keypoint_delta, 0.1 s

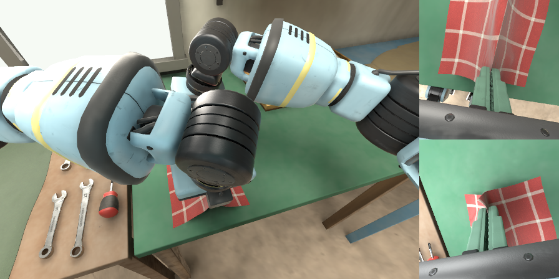R -53 338 353, -29 95 14, 93 25 26, 2. L -1 339 169, -5 97 25, 97 -2 26, 2. Base. Head -5 49. Camera 1194, 0 76 65, 100 0 0

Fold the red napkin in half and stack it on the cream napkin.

R519486508469485490476494492 L504483496496496510504497512 B500500500 E500500
